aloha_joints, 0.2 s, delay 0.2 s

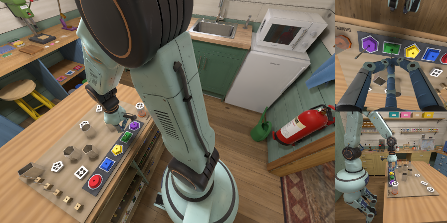R joints 12 7 128 3 37 -84, 342 -73 120, 1 0 -100, 35 94 1, 0, tips 0 -7 147, 7 4 146, -8 5 146. Torso joints 285. Base. Camera 2 141 669, 24 -57 -78, -92 -39 0
[0.211, 0.130, 2.238, 0.053, 0.641, -1.463, 0.00, 0.000, -0.007, 0.147, 0.007, 0.004, 0.146, -0.008, 0.005, 0.146, 0.285, 0.000, 0.000, 0.000]

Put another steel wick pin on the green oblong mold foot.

[0.210, 0.152, 2.247, 0.055, 0.610, -1.466, 0.00, 0.000, -0.003, 0.144, 0.002, 0.001, 0.144, -0.003, 0.002, 0.144, 0.285, 0.000, 0.000, 0.000]
